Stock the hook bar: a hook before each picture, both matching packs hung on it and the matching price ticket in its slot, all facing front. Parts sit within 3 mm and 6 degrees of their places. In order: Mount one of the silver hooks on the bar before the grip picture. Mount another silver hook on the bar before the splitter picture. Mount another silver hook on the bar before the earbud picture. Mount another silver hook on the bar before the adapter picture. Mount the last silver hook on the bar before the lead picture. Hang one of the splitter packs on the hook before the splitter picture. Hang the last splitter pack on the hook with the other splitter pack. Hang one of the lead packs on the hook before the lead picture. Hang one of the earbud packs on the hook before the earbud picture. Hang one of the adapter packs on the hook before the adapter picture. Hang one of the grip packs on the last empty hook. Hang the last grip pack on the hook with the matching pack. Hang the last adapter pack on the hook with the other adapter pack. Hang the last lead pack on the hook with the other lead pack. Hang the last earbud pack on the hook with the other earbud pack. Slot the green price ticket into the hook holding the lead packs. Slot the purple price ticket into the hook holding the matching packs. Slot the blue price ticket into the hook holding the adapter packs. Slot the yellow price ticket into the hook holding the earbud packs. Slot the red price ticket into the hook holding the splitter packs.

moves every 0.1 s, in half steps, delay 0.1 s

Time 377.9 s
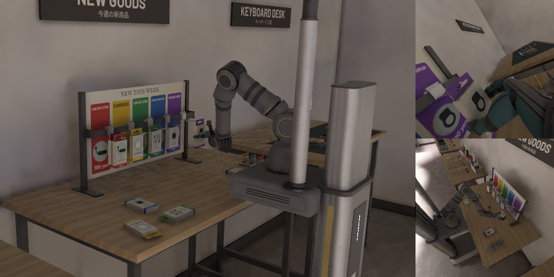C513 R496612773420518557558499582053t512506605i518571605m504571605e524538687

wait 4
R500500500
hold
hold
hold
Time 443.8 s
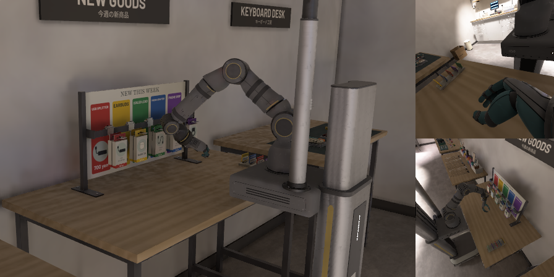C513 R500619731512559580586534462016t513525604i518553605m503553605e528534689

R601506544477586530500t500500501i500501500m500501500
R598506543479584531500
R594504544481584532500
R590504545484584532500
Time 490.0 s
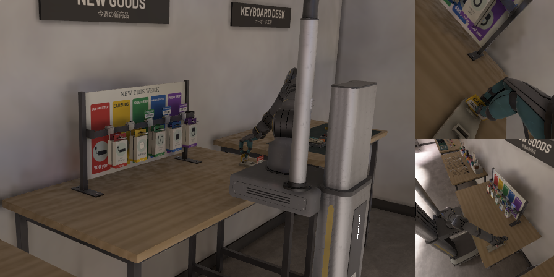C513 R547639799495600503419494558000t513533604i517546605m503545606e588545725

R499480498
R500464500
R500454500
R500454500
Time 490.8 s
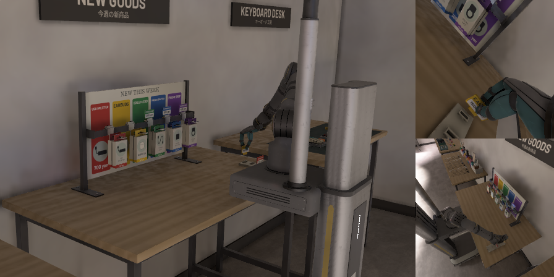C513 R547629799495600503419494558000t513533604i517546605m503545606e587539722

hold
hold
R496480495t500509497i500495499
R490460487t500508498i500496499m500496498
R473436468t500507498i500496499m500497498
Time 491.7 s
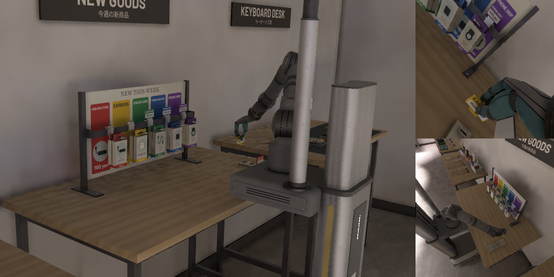C513 R540617791495600504419494558000t513533605i518546605m503545605e583529714

R389430401m501497499
R385434402
R382438404499498498500
R380440408i500498499m500498499
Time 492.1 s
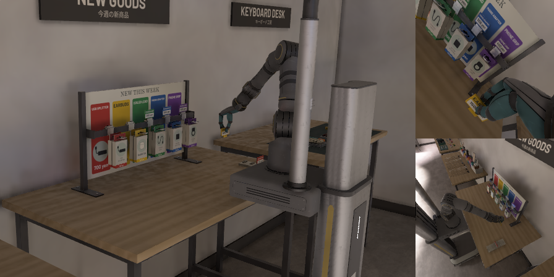C513 R520603773496600504418495556000t513533604i518546605m504545605e575518700

R378440409500496500500
R375440412
R373442416
R370442418500498500500
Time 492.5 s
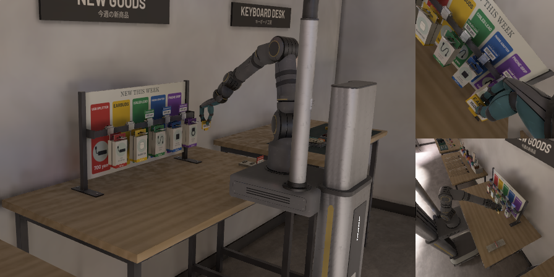C513 R499593757497600504417495555000t513533604i518547605m504545605e567514689

R369444421
R368444422501498502500
R365446425
R363448426501498502500
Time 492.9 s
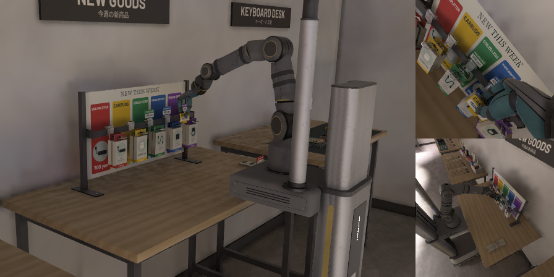C513 R479585745497600504416495554000t513533604i518547605m504545605e562514685

R360450428501498502500
R360456431502498503500
R359460434502498503500
R364472440
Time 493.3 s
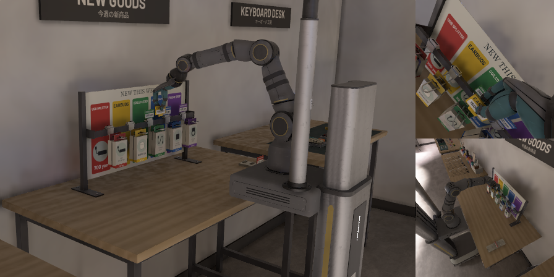C513 R453576732496600505415494553000t513533604i518547605m504545605e551517687

R373484446501498502500
R399502459
R425516471
R455528484
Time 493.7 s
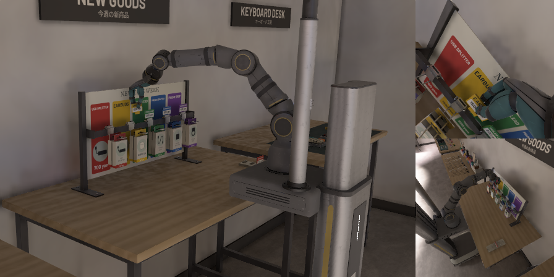C513 R432574723496600506415494552000t513533604i518547605m504545605e535527688

R476532491
R490524497
R497512500501500502500
hold
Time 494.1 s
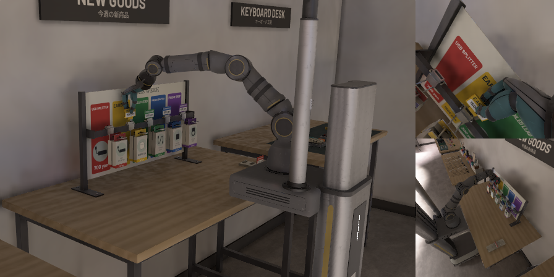C513 R428578721496600506415493552000t513533604i518547605m504545605e530531688

hold
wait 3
R500502503497498502500
R500506503
R501508504497498502500
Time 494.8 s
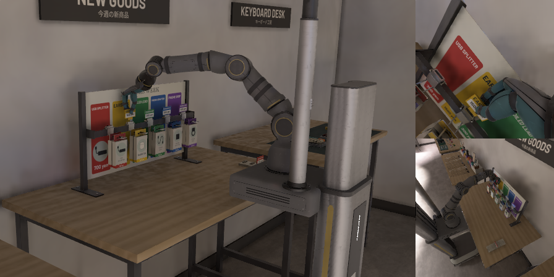C513 R428579721495600506415493552000t513533604i518547605m504545605e530531688

R502508503
R502506503
R501506502
R501508502500496500500
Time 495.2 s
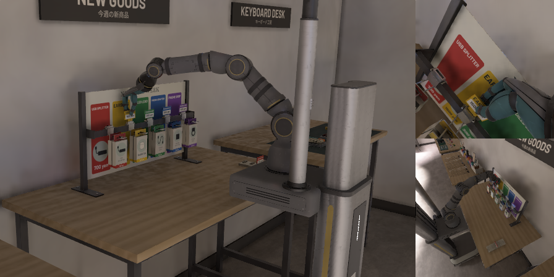C513 R428580721494600505414492551000t513533604i518547605m504545605e530531689

R501508502500492500500
R501508502500490500500
R501506502500490500500
R500506500
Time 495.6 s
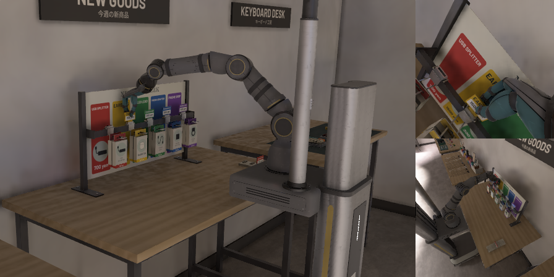C513 R428582721494600505413492548000t513533604i518547605m504545605e531531689

R501506502
hold
hold
hold
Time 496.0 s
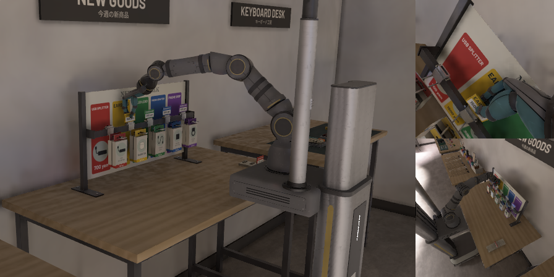C513 R428583721494600505411492545000t513533604i518547605m504545605e531531690

hold
hold
Rt500502499i500498499
Rt500499500i500499500m500499500
Ri500501500m500501500
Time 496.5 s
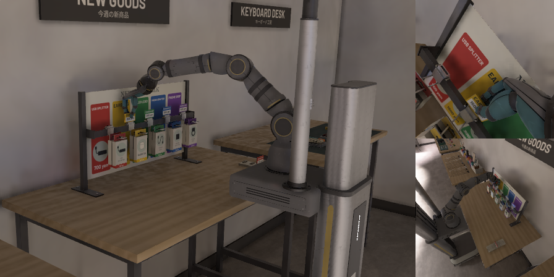C513 R428583721494600505411492546001t513532604i518547605m504545605e531531690

Rt500499500i500502500m500502500
Rt500498500i500503500m500503500
Rt500497500i500504500m500504500
Rt500496500i500504500m500506500
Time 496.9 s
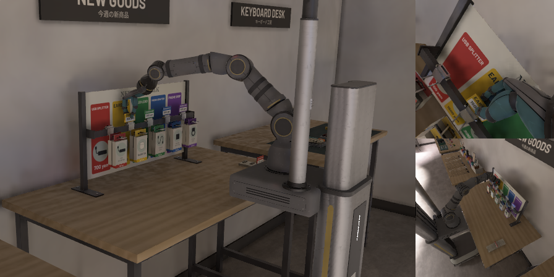C513 R428583721494600505411492546006t513530604i518549605m504547605e531531690

hold
Rt500497500
hold
Rt500499500
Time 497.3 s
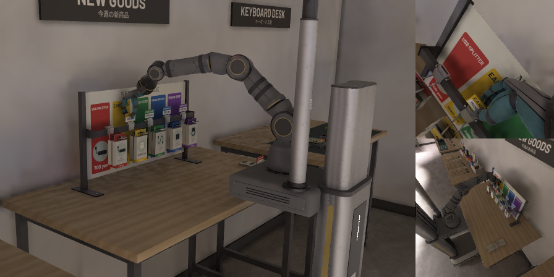C513 R428583721494600505411492545014t513526604i518552605m504553605e531531690

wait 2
R500482500
R506464501
R521442504
R542436513t500499500i500501500m500501500
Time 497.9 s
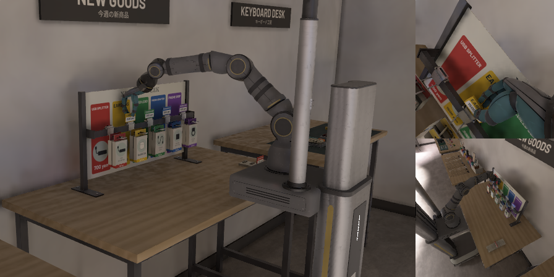C513 R428581721494600505411492546014t513526604i518552605m504553605e531531690

R582456528497500500500
R617484542494502499500
R641514553493504498500
R648530556490506497500
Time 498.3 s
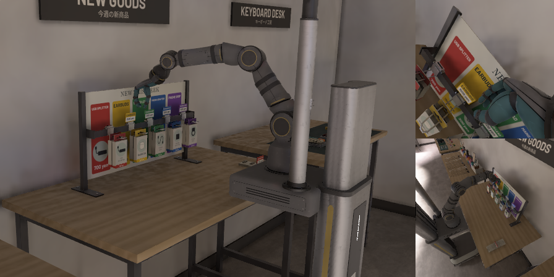C513 R442573726494600503412493546016t512525604i518553605m504554605e541523690

R648540559490506497500
R646546560492506499500
R644548561493506500500
R643550562493506500500
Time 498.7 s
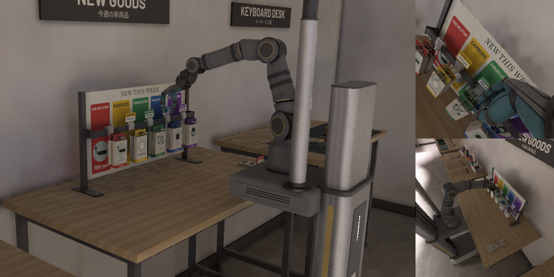C513 R467580735494600499413495549016t512525604i518553605m504554605e557515687

R641550566493506500500
R640552565493504500500
R639552567493504500500
R639552567494504502500
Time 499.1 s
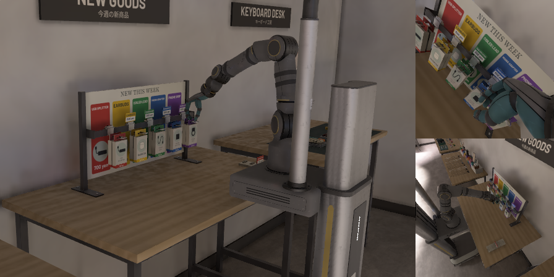C513 R491589746493600495415497552016t512525604i518553605m504554605e566513684

R637552571492504503500
R637552571494504505500e533510540
R636552573494504505500
R636554573494504505500
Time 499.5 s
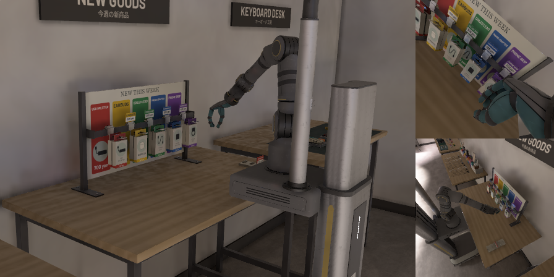C513 R514597757491599491416497555016t512525604i518553605m504554605e570513687

R634556577492506506500
R632558578490506507500
R631562579492506509500
R628566579492504509500
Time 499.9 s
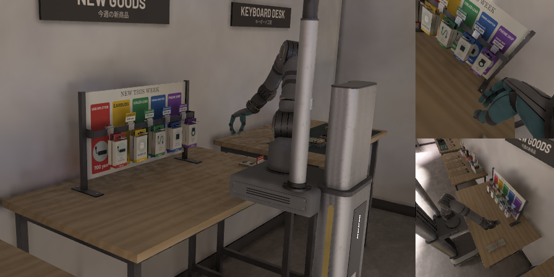C513 R537607770486598486418496557016t512525604i518553605m504554605e578518698

R619574578495504506500
R609580573496502505500
R585582559
R561580544
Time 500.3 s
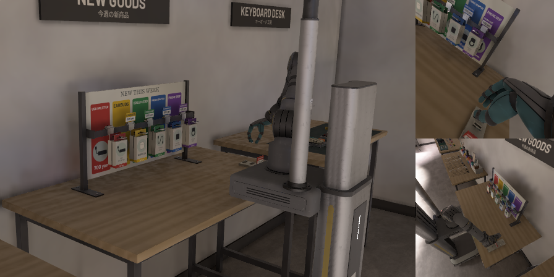C513 R557619782481597483419495559016t512525604i518553605m504554605e587529712

R535568526
R517554515
R506532505
hold
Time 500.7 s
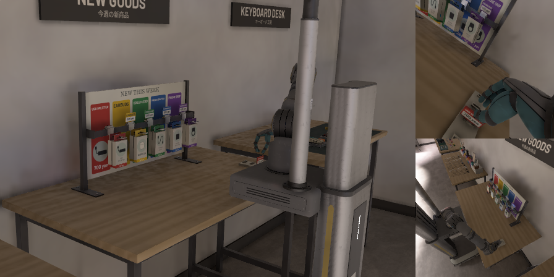C513 R563630787481597483419494559016t512525604i518553605m504554605e592539720

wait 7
R497500500
hold
hold
R498506501
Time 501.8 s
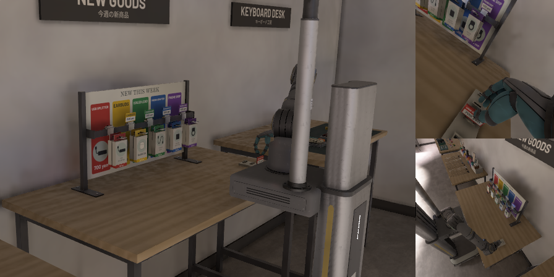C513 R563632787481597484419494559016t512525604i518553605m504554605e592540721

R500514500
R500528500
R500534500
R500534500501500502500
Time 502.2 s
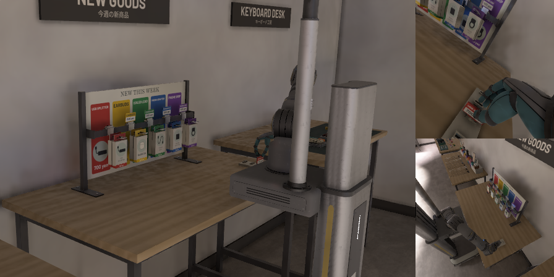C513 R563635787481597483419494559016t512525604i518553605m504554605e593541721

R500526500
R500516500
hold
hold
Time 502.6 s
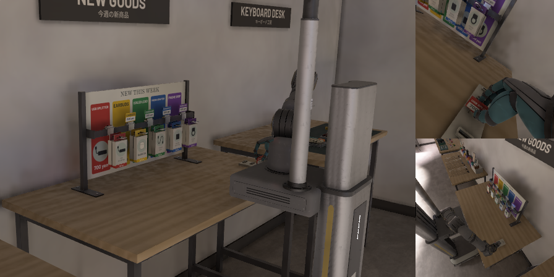C513 R563639787480597484420494559016t512525604i518553605m504554605e594544723

Rt500503500i500498500m500497500
Rt500505500i500495500m500495500
Rm500495500
Rt500504500i500495500m500494500
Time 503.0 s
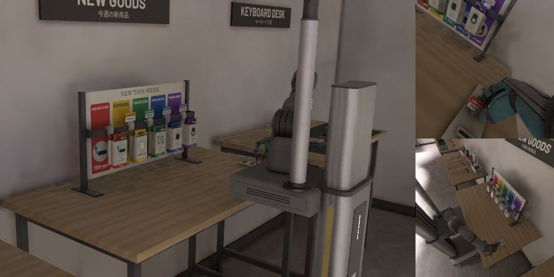C513 R563639787481597484420494559010t513528604i518550605m504550606e594544723

Rt500504500i500495500m500494500
Rt500504500i500495500m500494500
Rt500504500i500495500
Rt500503499i499498499m500499499
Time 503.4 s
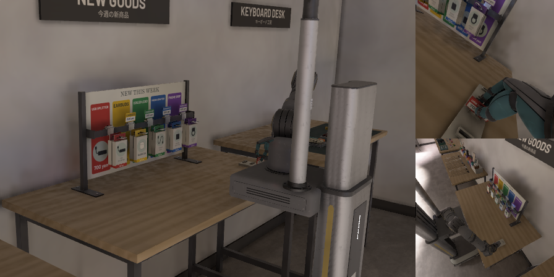C513 R563639787481597484419493559002t513531605i518545606m504545606e594544723

Rt501508497i499496498m500498498
Rt501512495i499495497m500497497
R497498500t501511496
R497490500t501511496i500493497m500495498
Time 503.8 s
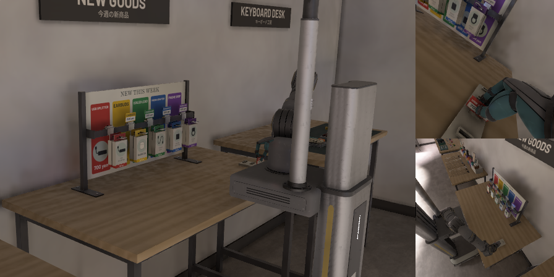C513 R563639787481597484419494559000t513533604i518545605m503545605e594544723

R497480500t501510497
R500464500
R500454500
R500452500
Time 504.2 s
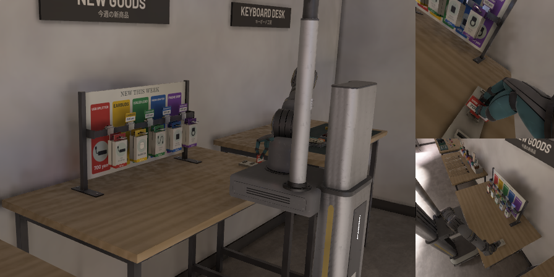C513 R563635787481597484420494559000t513533604i518545605m503545606e594542722

R497460500
R497476500
R498488501
hold
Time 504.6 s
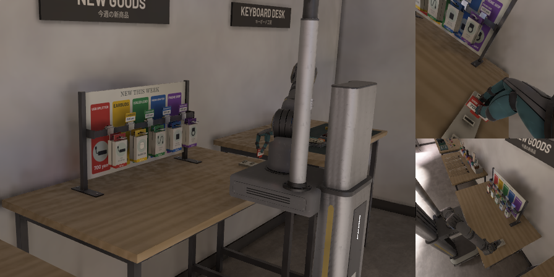C513 R563629787481597484419494559000t513533604i519545605m503545606e593538720

hold
hold
R494482495499500498500
R483462488498500497500t501508497i499495498
R460442470494498495500t501507497m501496498
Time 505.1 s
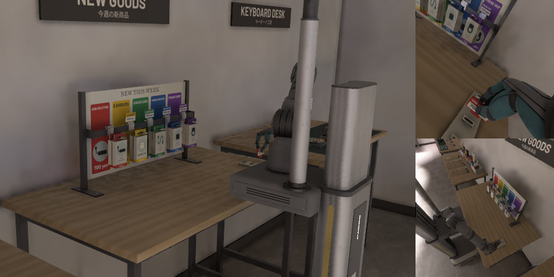C513 R563628787481597484420494559000t513533604i519545605m503545606e592538719

R435434454490496490500t500507498i499496499
R406432436488496487500t500506498m500497499
R386434426487496482500
R373440418487496482500
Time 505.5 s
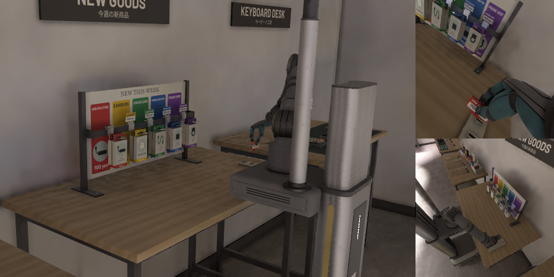C513 R554618780486597479418500558000t513532604i518545606m504544606e586529713

R369444417489496483500t500506498
R367448415492498483500i500497499
R367450415496498485500
R366452416498500487500
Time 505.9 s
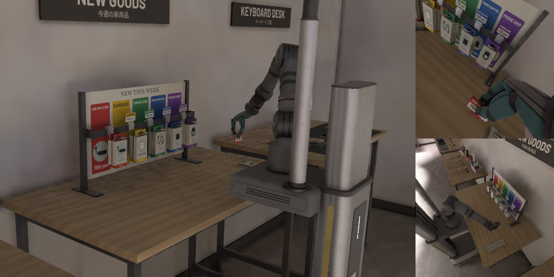C513 R533608766496596473418512556000t513532604i518545606m503544606e574520702

R364452417500500490500t500505499
R365452419501500492500
R365452419502500493500
R364452420504502495500
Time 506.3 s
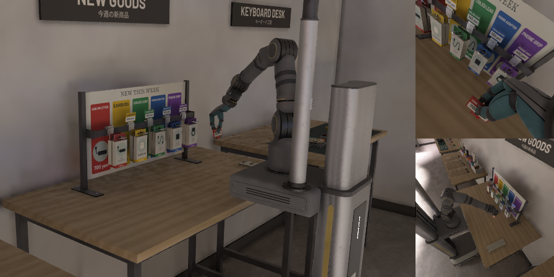C513 R510600752503596473419518556000t512532605i518545606m503544606e567515693

R364452420506502498500
R362454421507502500500
R362452421507502502500
R363454423507502502500
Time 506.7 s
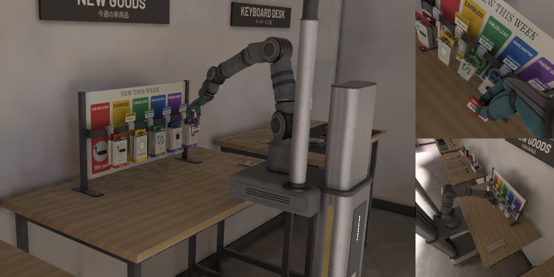C513 R490593740505597475420519557000t512532605i518545606m503544606e561515688

R363454423506500505500
R363454423508500507500
R363454423508500511500
R365454425508500514500
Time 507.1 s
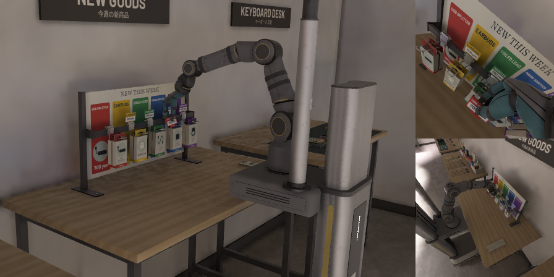C513 R464585726504598480420515558000t512532605i518545606m503544606e553517688

R363454426508500517500
R363458426506498521500
R365462425504498522500
R368470429503496523500
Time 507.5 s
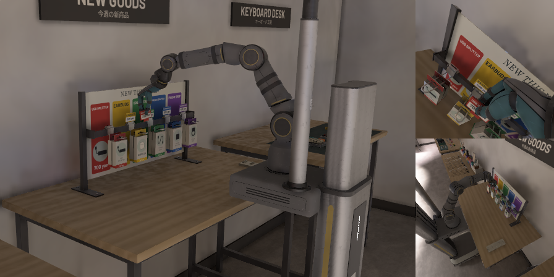C513 R443578715497599484419507558000t512532605i518545606m503544606e540523687

R377480438500496523500
R398498452
R423514468498498511500
R452526484
